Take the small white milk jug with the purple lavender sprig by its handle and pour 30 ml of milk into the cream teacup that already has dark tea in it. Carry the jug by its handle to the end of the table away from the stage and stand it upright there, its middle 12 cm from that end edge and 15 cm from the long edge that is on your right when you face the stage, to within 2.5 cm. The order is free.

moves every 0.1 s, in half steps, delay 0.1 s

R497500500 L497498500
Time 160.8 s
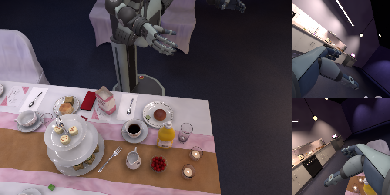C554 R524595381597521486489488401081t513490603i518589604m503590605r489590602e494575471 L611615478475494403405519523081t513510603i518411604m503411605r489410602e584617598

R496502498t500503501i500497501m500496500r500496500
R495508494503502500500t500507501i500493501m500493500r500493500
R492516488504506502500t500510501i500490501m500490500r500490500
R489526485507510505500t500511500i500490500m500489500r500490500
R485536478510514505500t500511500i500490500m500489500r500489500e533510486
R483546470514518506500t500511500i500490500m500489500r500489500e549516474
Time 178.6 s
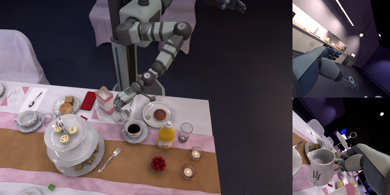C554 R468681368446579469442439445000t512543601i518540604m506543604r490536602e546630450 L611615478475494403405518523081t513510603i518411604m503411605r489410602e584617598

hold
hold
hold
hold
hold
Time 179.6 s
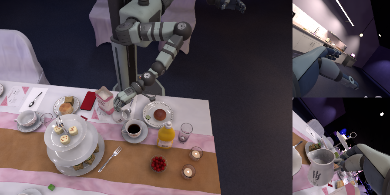C554 R468681368446579469442439445000t512543601i518540604m506543604r490536602e546630450 L611615478475494403405518523081t513510603i518411604m503411605r489410602e584617598

hold
R497500500
R496500498503500500500t503530477i498489494e493488490
R497502497507500499500e489478485
R497504494509500498500i498489495e488476484
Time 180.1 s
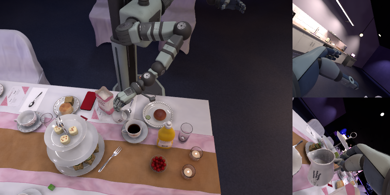C554 R468681368446579471443440444000t512543601i519540604m506543604r490536602e545629449 L611615478475494403405518523081t513510603i518411604m503411605r489410602e584617598

R498508491510500496500i497490495e487476480
R496508490513502496500e485474478
R496508490514502498500i497489494e485476478
R498508491514500501500i496490495e485482478
R499506493513500502500i496491496
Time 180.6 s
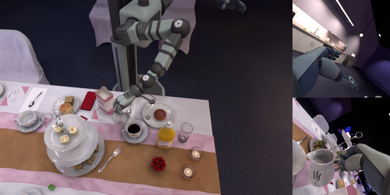C554 R468684366448583480441448438000t514544601i521539604m507544604r490536602e542623444 L611615478475494403405518523081t513510603i518411604m503411605r489410602e584617598

R502504493513500505500
R503500494510500507500
R504498496509500510500t500527479i494489495
R503496497508500512500i494488494r500499499
R504496496507500510500i495486493
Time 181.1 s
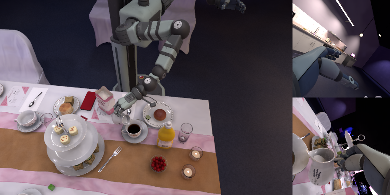C554 R469684365442581489444451433000t514546600i519543605m506543604r490536601e541623441 L611615478475494403405518523081t513510603i518411604m503411605r489410602e584617598

R503496497507500510500i497483491r500501500
R504496496507500510500r499502501
R503496497507500510500i497485493
R504496499507500510500t501526479
R503496497505500509500r500499500
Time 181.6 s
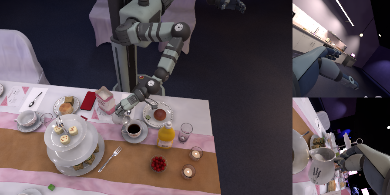C554 R470684364435575493449450430000t514547600i520542605m506543604r490536601e542626441 L611615478475494403405518523081t513510603i518411604m503411605r489410602e584617598

R501496499503500506500i496484492
R500496500501500504500t501525480r501497498
R500496500
hold
Ri496485493
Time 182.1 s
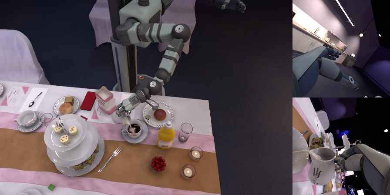C554 R470683364431572495451449429000t514547599i520542605m506543604r491534600e543628442 L611615478475494403405518523081t513510603i518411604m503411605r489410602e584617598

hold
hold
Rt500524481i496484492
hold
hold
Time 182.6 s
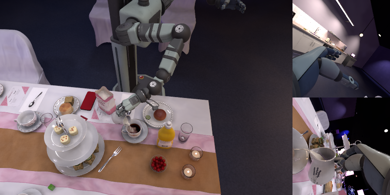C554 R470683363431572495451449429000t514547599i520542605m506543604r491533599e543628442 L611615478475494403405518523081t513510603i518411604m503411605r489410602e584617598

hold
hold
hold
R499500501503496503500
R500500503507492505500
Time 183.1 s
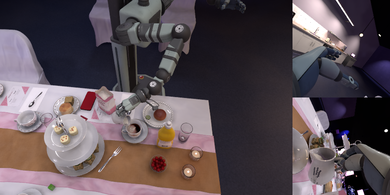C554 R470683363431572495451449429000t514547599i519542605m506543604r491533599e543628442 L611615478475494403405518523081t513510603i518411604m503411605r489410602e584617598

R498500504507490505500
R498500504504490504500
R497500503503492503500
hold
hold
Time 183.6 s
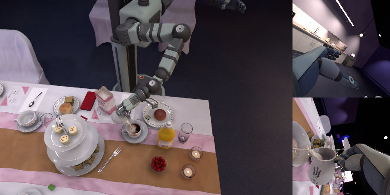C554 R470683364429570493459450423000t514547599i519542605m506543604r491533599e543629444 L611615478475494403405518523081t513510603i518411604m503411605r489410602e584617598

Rt499524481
hold
hold
R500498500503500503500
R501496499505500506500
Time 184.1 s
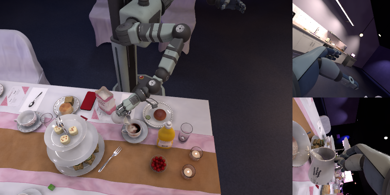C554 R470683364429570493459450423000t514547599i519542605m506543604r491533599e543629444 L611615478475494403405518523081t513510603i518411604m503411605r489410602e584617598

R503496497504500507500
R503496497504500507500
hold
Rt499523482
hold
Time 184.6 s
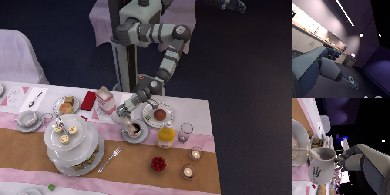C554 R471682363425566495462451422000t514547599i519542605m506543604r491533599e544631444 L611615478475494403405518523081t513510603i518411604m503411605r489410602e584617598

hold
hold
R500498500503500503500
R501496499503500506500
hold
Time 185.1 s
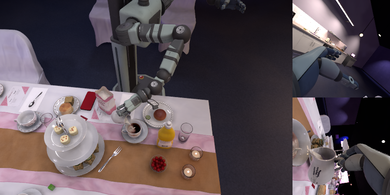C554 R471682363424565496462451421000t514547599i519542605m506543604r491533599e544631444 L611615478475494403405518523081t513510603i518411604m503411605r489410602e584617598

R500498500501500501500
Rt498523482
hold
hold
hold
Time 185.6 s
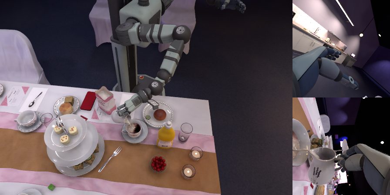C554 R472682363423564496463451421000t514547599i519542605m506543604r491533599e544631444 L611615478475494403405518523081t513510603i518411604m503411605r489410602e584617598

R499500501499500499500
R496502501496500496500
R493502504495500491500
R491504505493500487500
R488504508491500484500
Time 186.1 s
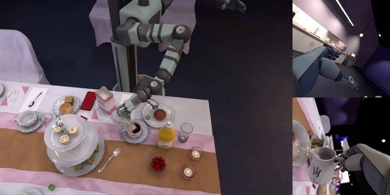C554 R471683364426567494461451422000t514547599i519542605m506543604r491533599e544631444 L611615478475494403405518523081t513510603i518411604m503411605r489410602e584617598

R486506508488502481500
R487506507487502480500
R488506508487500480500t498523483
R488506508487500480500
R490504507488500481500
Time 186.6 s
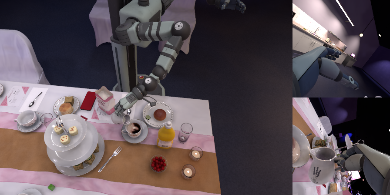C554 R469685365439578487452450428000t514547599i519542605m506543604r491533599e542625443 L611615478475494403405518523081t513510603i518411604m503411605r489410602e584617598

R491502505489500483500
R491502505492500486500
R493500504493500490500
R494500503495500494500
Rt497523483
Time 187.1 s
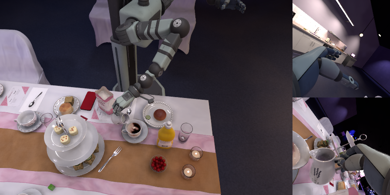C554 R467686366449584480445451432000t514547600i519542605m506543604r491533599e540621441 L611615478475494403405518523081t513510603i518411604m503411605r489410602e584617598

hold
hold
hold
hold
hold
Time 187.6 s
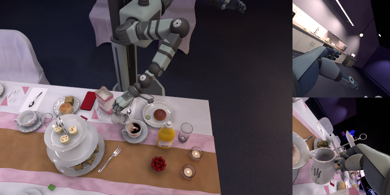C554 R467686366450584480445451432000t514547600i519542605m506543604r491533599e540621441 L611615478475494403405518523081t513510603i518411604m503411605r489410602e584617598

hold
Rt497522483
hold
hold
hold
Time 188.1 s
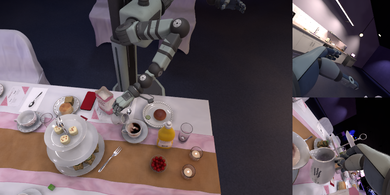C554 R467686366450584480445451432000t514547600i519542605m506543604r491533599e540621441 L611615478475494403405518523081t513510603i518411604m503411605r489410602e584617598

hold
hold
Rt496522483
hold
hold
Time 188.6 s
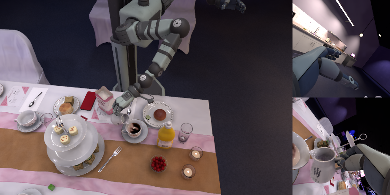C554 R467686366450584480445451432000t514547599i519542605m506543604r491533599e540621441 L611615478475494403405518523081t513510603i518411604m503411605r489410602e584617598

hold
hold
hold
hold
hold
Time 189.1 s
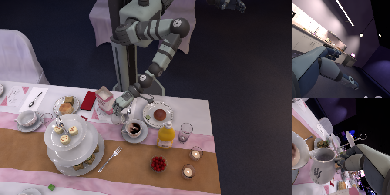C554 R467686366450584480445451432000t513547599i519542605m506543604r491533599e540621441 L611615478475494403405518523081t513510603i518411604m503411605r489410602e584617598

hold
hold
hold
Rt496521484
hold
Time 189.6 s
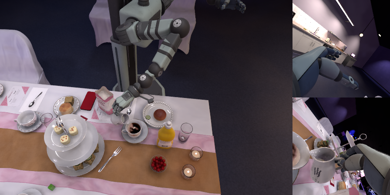C554 R467686366450584480445451432000t513547599i519542605m506543604r491533599e540621441 L611615478475494403405518523081t513510603i518411604m503411605r489410602e584617598

hold
hold
hold
hold
hold
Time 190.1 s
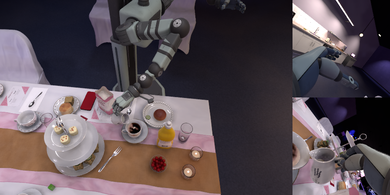C554 R467686366450584480445451432000t513547599i519542605m506543604r491533599e540621441 L611615478475494403405518523081t513510603i518411604m503411605r489410602e584617598

hold
hold
Rt495521484
hold
hold
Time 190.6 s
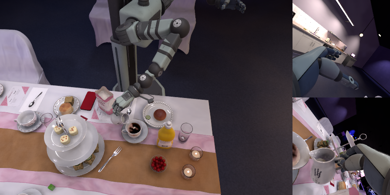C554 R467686366450584480445451432000t513547599i519542605m506543604r491533599e540621441 L611615478475494403405518523081t513510603i518411604m503411605r489410602e584617598

hold
hold
hold
Ri497484492
hold
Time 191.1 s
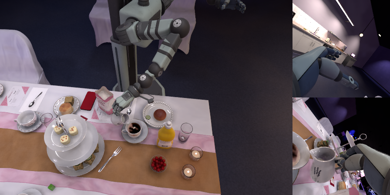C554 R467686366450584480445451432000t513547599i519542605m506543604r491533599e540621441 L611615478475494403405518523081t513510603i518411604m503411605r489410602e584617598

Rt498521485i497482491
hold
Rt501521485i497480489
Rt498522484i497482491
hold
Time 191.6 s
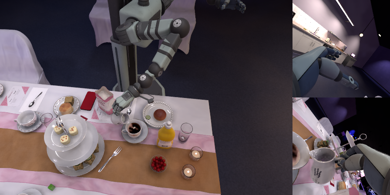C554 R467686366450584480445451432000t513547600i519542605m506542604r491533599e540621441 L611615478475494403405518523081t513510603i518411604m503411605r489410602e584617598

Ri497483491
hold
hold
hold
hold
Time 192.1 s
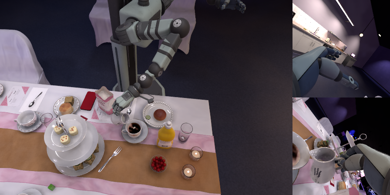C554 R467686366450584480445451432000t513547600i519542605m506542604r491533599e540621441 L611615478475494403405518523081t513510603i518411604m503411605r489410602e584617598

Rt498521485
Rt501521485i497481489
hold
hold
hold
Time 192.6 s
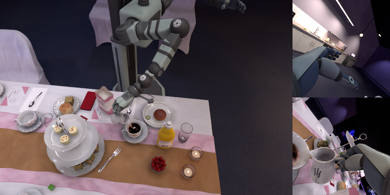C554 R467686366450584480445451432000t513547600i519541605m506542604r491533599e540621441 L611615478475494403405518523081t513510603i518411604m503411605r489410602e584617598

hold
hold
hold
hold
Ri497482490
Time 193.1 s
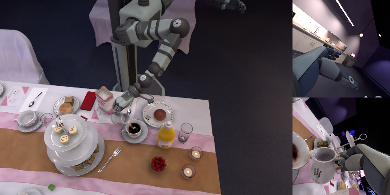C554 R467686366450584480445451432000t513547600i519541604m506542604r491533599e540621441 L611615478475494403405518523081t513510603i518411604m503411605r489410602e584617598

hold
hold
hold
hold
hold
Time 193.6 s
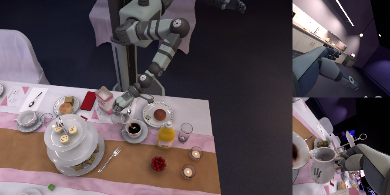C554 R467686366450584480445451432000t513547600i519541604m506542604r491533599e540621441 L611615478475494403405518523081t513510603i518411604m503411605r489410602e584617598

hold
hold
hold
hold
hold
